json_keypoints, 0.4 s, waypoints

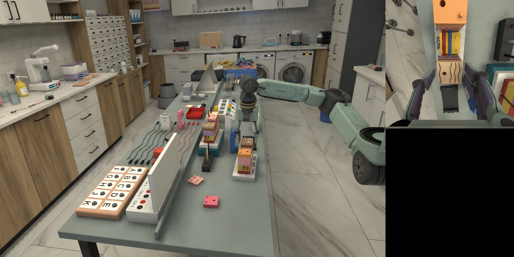R 716 -58 118, 0 0 -100, 90 44 0, 62. Base. Camera 171 870 631, 63 -67 -39, -74 -66 -6
{"arm": {"points": [715.9, -58.7, 237.6, 678.8, -76.4, 117.6, 752.7, -40.5, 117.5]}, "base": [0.0, 0.0, 0.000]}

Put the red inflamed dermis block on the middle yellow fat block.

{"arm": {"points": [716.8, -6.1, 278.4, 679.6, -23.4, 158.4, 753.8, 12.0, 158.4]}, "base": [0.1, -0.2, 0.000]}
